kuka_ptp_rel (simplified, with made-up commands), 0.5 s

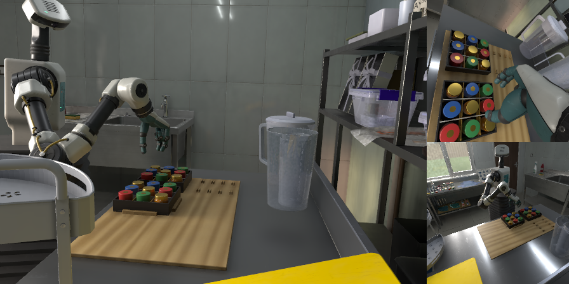R joints 23 46 135 70 -99 3, 412 -250 1005, -3 -1 -100, 74 67 -3, 60, tips 15 9 125, 24 84 126, 6 84 125, -10 40 66, -22 39 59. Torso joints 317. Base. Camera 370 -1476 1253, 20 96 -18, 98 -19 3

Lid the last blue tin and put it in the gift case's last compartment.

END
